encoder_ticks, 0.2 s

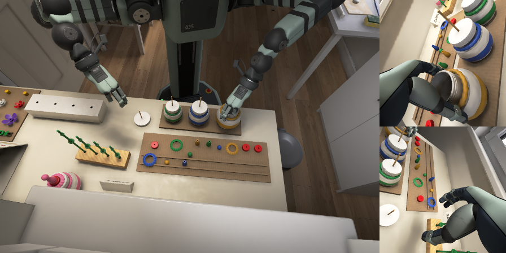R joints 169 88 46 121 81 -17 -82, 391 -350 960, 0 0 -100, 86 52 0, 61, tips 12 2 104, 20 76 105, 5 76 105, -8 34 55. L joints 116 34 62 116 37 4 -64, 464 42 846, 3 3 -100, -56 83 1, 81, tips 12 8 104, 20 -87 105, 5 -88 105, -8 -33 55. Torso joints 619. Base. Camera 817 -226 1478, -45 14 -88, 25 97 2
3970,3055,2570,3422,2971,1852,1114,61,12,2,104,20,76,105,5,76,105,-8,34,55,3367,2435,2755,3373,2467,2097,1314,81,12,8,104,20,-87,105,5,-88,105,-8,-33,55,619,0,0,2048

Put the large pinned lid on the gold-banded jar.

3964,3062,2565,3426,2963,1850,1099,64,12,0,104,20,79,105,5,79,105,-8,34,55,3380,2436,2760,3374,2475,2085,1322,80,12,8,104,20,-88,105,5,-87,105,-8,-33,55,619,0,0,2048
